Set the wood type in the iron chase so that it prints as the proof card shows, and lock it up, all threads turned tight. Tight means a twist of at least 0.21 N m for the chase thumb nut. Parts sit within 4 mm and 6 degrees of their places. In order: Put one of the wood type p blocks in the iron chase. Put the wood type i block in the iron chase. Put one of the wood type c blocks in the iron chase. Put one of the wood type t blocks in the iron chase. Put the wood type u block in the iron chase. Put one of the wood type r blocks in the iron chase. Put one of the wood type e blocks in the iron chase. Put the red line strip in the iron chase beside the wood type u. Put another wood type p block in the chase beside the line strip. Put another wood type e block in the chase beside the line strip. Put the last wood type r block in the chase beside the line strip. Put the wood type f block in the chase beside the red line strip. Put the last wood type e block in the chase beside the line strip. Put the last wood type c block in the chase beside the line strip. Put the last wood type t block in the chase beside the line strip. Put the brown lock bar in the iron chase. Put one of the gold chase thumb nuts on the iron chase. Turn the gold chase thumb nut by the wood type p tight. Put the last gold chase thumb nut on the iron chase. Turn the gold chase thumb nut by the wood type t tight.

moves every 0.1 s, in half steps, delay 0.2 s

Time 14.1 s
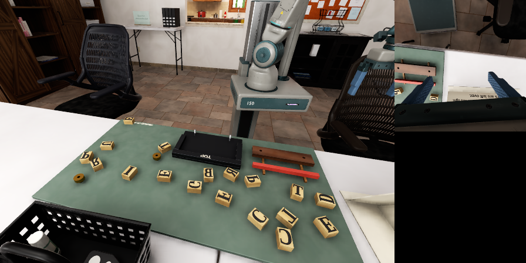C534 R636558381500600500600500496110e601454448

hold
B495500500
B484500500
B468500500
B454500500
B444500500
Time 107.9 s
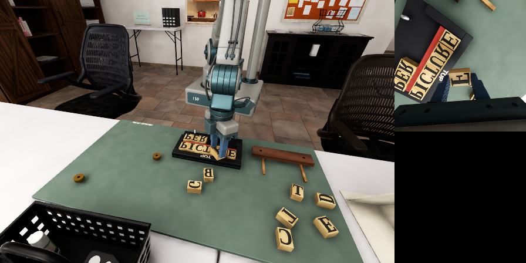C534 R515598363501600499530499405041e528468417

R491520596502560499500
R494522565500542500500
R497516531500522500500
hold
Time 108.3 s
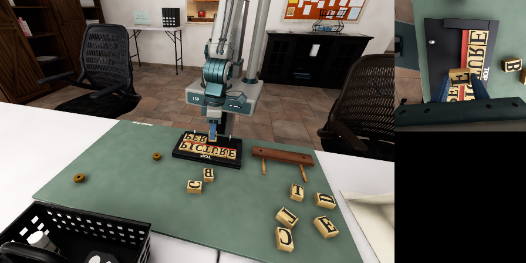C534 R513601386500600500482500402041e528464423

hold
R500500500
R500502500
R498510501
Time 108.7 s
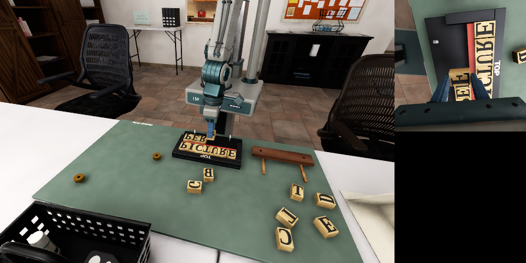C534 R513602388500600500476500403041e528464423

R498522501
R500530500
R500534500
R496530498
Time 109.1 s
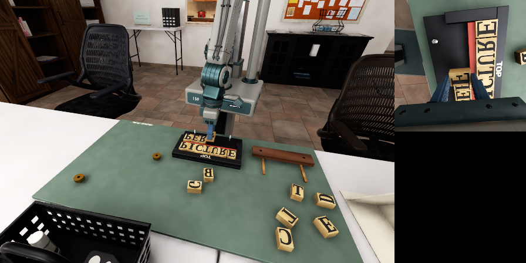C534 R513606388500600500476500403041e527466419

R493524497
R496514498
R499508498
hold
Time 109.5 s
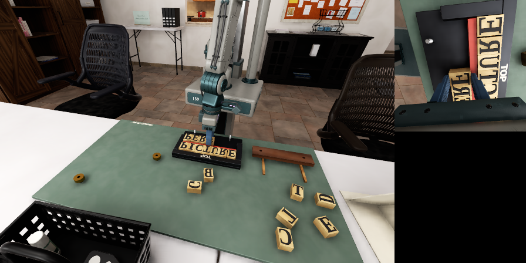C534 R512611388500600500476500403041e525470415

hold
R500500500
hold
R500500500500500500510
R500500500500500500505
hold
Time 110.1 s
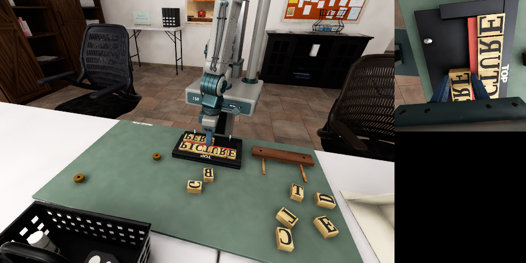C534 R512612388500600500476500403041e524470414

hold
R500498500
R500486500
R502472499
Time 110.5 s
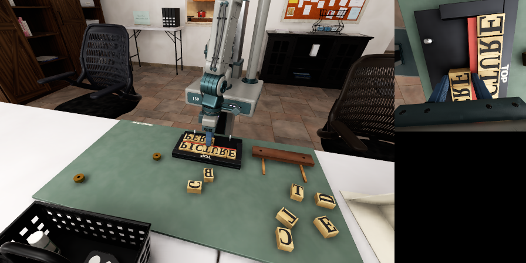C534 R512612388500600500476500403046e524470414

R514454485500498500500
R530446465500494500512
R554458434500490500500
R573480411500486500500
